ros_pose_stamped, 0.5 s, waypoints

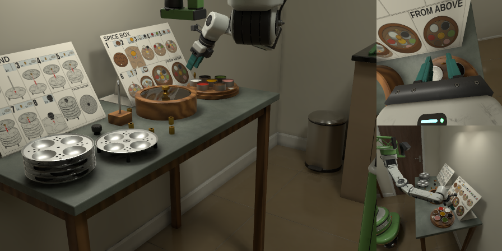R 879 -496 107, 55 -1 -84, -2 -100 0, 34. Base. Camera -216 1054 546, 55 -76 -35, -81 -58 -2
pose: {position: {x: 0.8788, y: -0.4958, z: 0.1072}, orientation: {x: 0.959, y: -0.008, z: 0.285, w: 0.004}}
gripper: {position: 0.0345}
base: {forward: 0.0000, left: 0.0000, turn_left: 0.000}

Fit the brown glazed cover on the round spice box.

pose: {position: {x: 0.8526, y: -0.3945, z: 0.1472}, orientation: {x: 0.949, y: -0.104, z: 0.294, w: 0.033}}
base: {forward: 0.0003, left: -0.0003, turn_left: 0.000}
